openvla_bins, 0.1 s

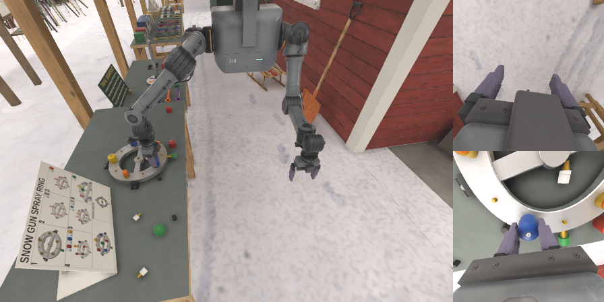R -363 53 1078, 3 73 69, -3 -69 73, 38. L 355 120 999, 3 73 69, -100 8 -4, 94. Base. Camera 832, -3 -73 -69

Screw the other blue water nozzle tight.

128 128 128 129 160 159 87 128 128 128 128 128 128 255 128 128 128
